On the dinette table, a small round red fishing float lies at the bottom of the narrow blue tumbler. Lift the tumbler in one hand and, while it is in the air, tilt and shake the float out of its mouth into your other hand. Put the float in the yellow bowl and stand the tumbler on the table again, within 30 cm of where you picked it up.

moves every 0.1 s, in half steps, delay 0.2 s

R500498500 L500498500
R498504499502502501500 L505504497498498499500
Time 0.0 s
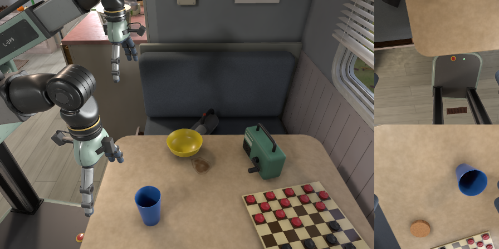C539 R451618342500600500516500599126t500425646i512574647m488574647e427562346 L448594439501600500484500401126t500575645i512426647m488426647e426544440

R497510501506508502500 L511512491494496498500
R495524503511516504500 L524526482487492494500
R492536504517524507500 L537538474482488490500
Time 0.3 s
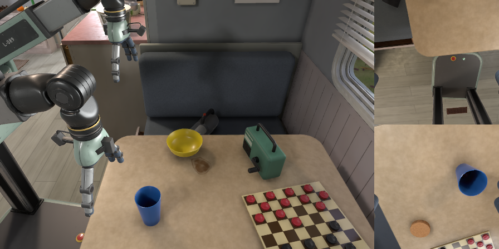C539 R451618342500600500516500599126t500425646i512574647m488574647e427562346 L449594439501600500484500401126t500575645i512426647m488426647e426544440

R490548505522530509500 L549548469476484488500
R488552505526534510500 L554554467473480487500
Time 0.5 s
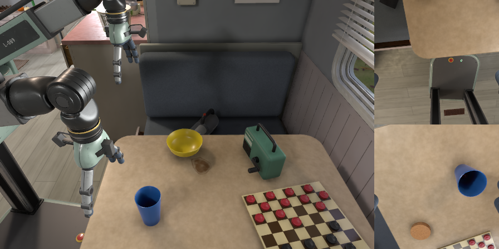C539 R451619343499600503519498598126t500425646i512574647m488574647e427564344 L450596437502600497486497401126t500575645i512426647m488426647e426545440

R489554507528536511500 L559556466469480484500
R489552507530538511500 L559554466469480484500
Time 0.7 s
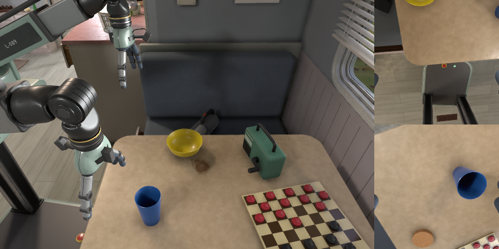C539 R450623343497600508527493596126t500425646i512574647m488574647e428567342 L454600435505599491490492401126t500575645i512426647m488426647e428549441

R491550510530538511500 L561552466469480484500
R493548508530538511500 L559550470469478484500
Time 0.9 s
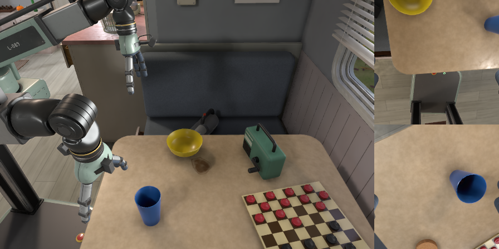C539 R449628344496599517537486592126t500425646i512574647m488574647e428571338 L459605432509598483495484401126t500575645i512426647m488426647e430553442

R495546511528538511500 L559548472469478484500
R497544510528538511500 L556544475469478484500
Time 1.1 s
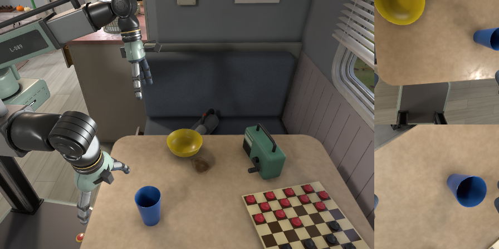C539 R448632345495596526548480586126t500425646i512574647m488574647e427576335 L464609429515596476500475403126t500575645i512426647m488426647e431558444

R497542510528538511500 L555542477469478484500
R498540508530540511500 L554538481469478484500
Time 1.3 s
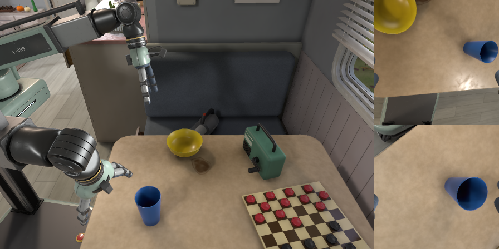C539 R448636346495594534557475578126t500425646i512574647m488574647e427580331 L469613426521593469505467406126t500575645i512426647m488426647e433563445

R500536508531540509500 L553536485469478484500
R501534509531538509500 L550536486469480484500
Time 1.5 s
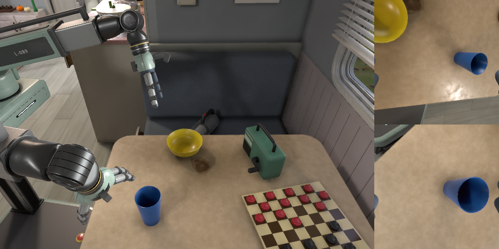C539 R448640347496591542566471569126t500425646i512574647m488574647e426585328 L474617424526589462509459409126t500575645i512426647m488426647e433568447

R501532509528538511500 L548534488469480484500
R504532508528538511500 L547530491469480484500
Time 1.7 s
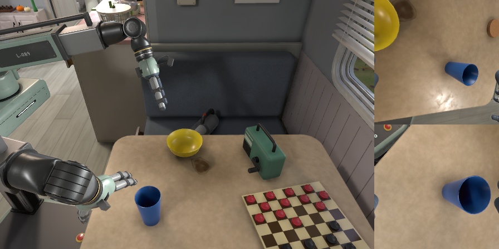C539 R448643348499587550575468558126t500425646i512574647m488574647e425590325 L479620422533584456512450414126t500575645i512426647m488426647e434573448

R505530506528538511500 L545528497469478484500
R507528504528538511500 L544526501469478484500
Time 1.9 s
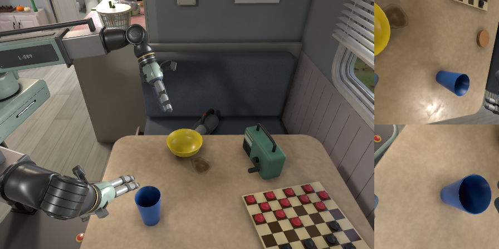C539 R448646349502582557581465547126t500425646i512574647m488574647e423594322 L483623421539578451515442420126t500575645i512426647m488426647e435578450

R508526502528538511500 L541524502469478484500
R508526502530538511500 L538522506469480484500
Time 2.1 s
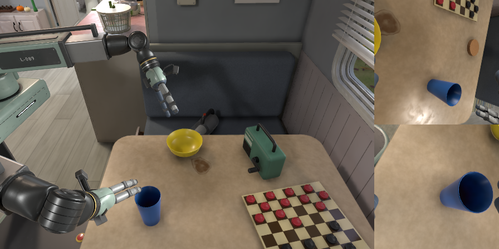C539 R449648349506577563587465535126t500425646i512574647m488574647e422599320 L487625421545572447516435426126t500575645i512426647m488426647e435583451

R508524500531538509500 L537522509469480484500
R508524500529538509500 L534520513469480486500
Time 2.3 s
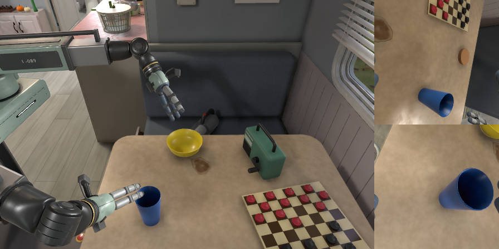C539 R449650350511572568591465522126t500425646i512574647m488574647e420603318 L491628421551565444518428433126t500575645i512426647m488426647e435588453

R511522499528538511500 L531520516469478486500
R511522497528538511500 L528518519469478486500
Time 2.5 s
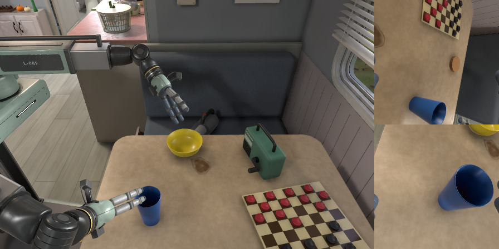C539 R450652350516567573594467509126t500425646i512574647m488574647e418607316 L494629421557557441518421441126t500575645i512426647m488426647e434593454

R512522495528538511500 L524516522469478484500
R510520495528538511500 L521514525471478485500
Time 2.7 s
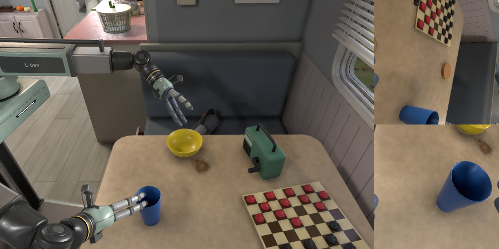C539 R451654350523561576595469496126t500425646i512574647m488574647e415612314 L497631422563550440518416449126t500575645i512426647m488426647e434598456

R510518495530538511500 L518514531471478485500
R510518495530540511500 L513514531471480485500
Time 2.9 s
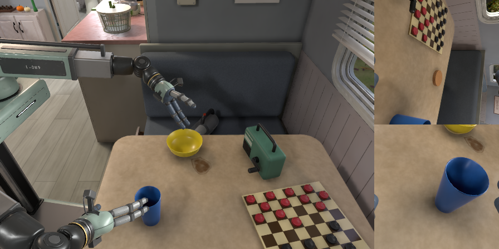C539 R452656350529556578595473484126t500425646i512574647m488574647e413616313 L499632424569541440517411458126t500575645i512426647m488426647e433603457

R512520495528540511500 L510514535469480484500
R510520495528538511500 L507514538469480486500
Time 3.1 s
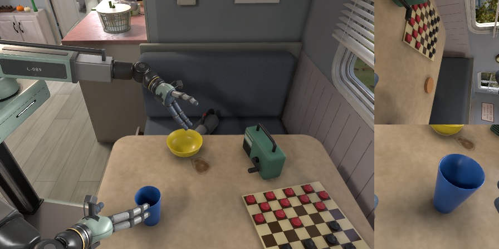C539 R453658349536550579593478471126t500425646i512574647m488574647e410620313 L501633426574534441516407467126t500575645i512426647m488426647e432608459

R510518495526536510500 L505512539471480487500
R508514494525532508500 L501510536474482488500
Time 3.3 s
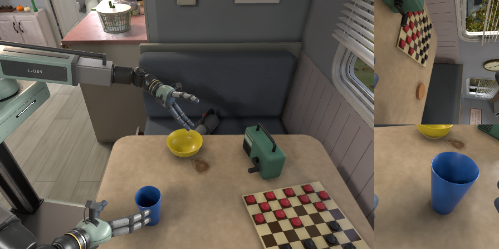C539 R455659349543545578590485459126t500425646i512574647m488574647e407624313 L502634429578525443513404476126t500575645i512426647m488426647e430613460

R505510497519526506500 L501508532480484490500
R504508499515520505500 L499506525483488493500
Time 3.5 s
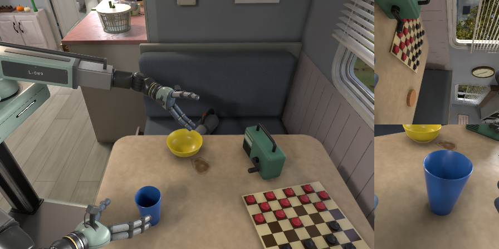C539 R456661349550540577585491449126t500425646i512574647m488574647e404627313 L503635432582517446511402485126t500575645i512426647m488426647e429618461

R502504501510514503500 L499504516489492495500
R502502501
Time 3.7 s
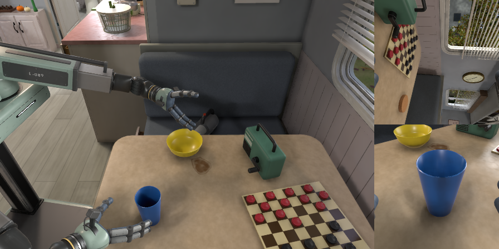C539 R456662348556536575581496441126t500425646i512574647m488574647e402630314 L503636435585511449508401492126t500575645i512426647m488426647e428621462

R500500500
hold
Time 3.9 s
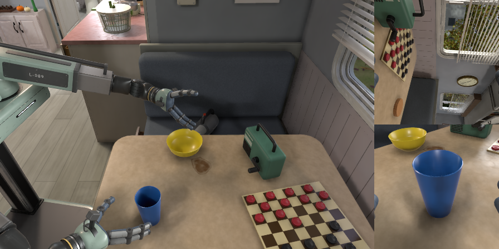C539 R457662348559534573578499438126t500425646i512574647m488574647e401631315 L503636437587508451506400496126t500575645i512426647m488426647e427623462

hold
hold
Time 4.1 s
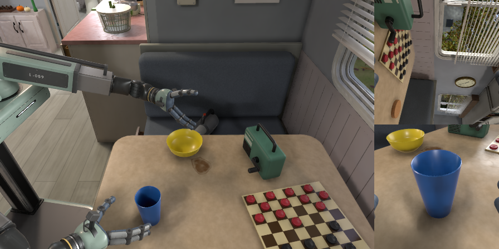C539 R457663348560534573577500437126t500425646i512574647m488574647e400631315 L503636437587507451506400497126t500575645i512426647m488426647e427624462

hold
hold
R500496500 L498496499
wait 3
